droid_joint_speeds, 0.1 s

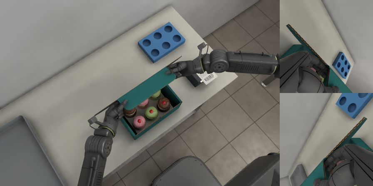R joints 67 60 -78 107 97 -26 117, 556 -108 280, 18 98 2, 57 -9 -82, 27, tips 18 21 104, 18 58 105, 5 62 105, -8 34 54, -18 33 49. L joints 60 57 -68 107 91 -31 119, 558 100 280, 18 -98 2, -56 -9 82, 27, tips 17 -21 104, 18 -59 105, 5 -62 105, -8 -34 54, -18 -33 48. Torso joints 861. Base. Camera 309 212 1139, 26 -20 -94, -59 -80 1

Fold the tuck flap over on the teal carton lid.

[-0.37, 0.02, 0.17, 0.17, -1.85, 0.32, 1.03, 0.48, -0.009, 0.016, 0.000, 0.006, -0.018, 0.005, 0.010, -0.037, -0.004, 0.000, 0.000, 0.000, -0.001, 0.000, 0.015, -0.29, 0.03, 0.06, 0.18, -1.37, 0.38, 0.58, 0.47, -0.013, -0.037, 0.001, 0.008, 0.045, -0.002, 0.000, 0.056, -0.006, 0.000, 0.000, 0.000, 0.000, 0.000, 0.000, 0.000, 0.000, 0.000, 0.00]
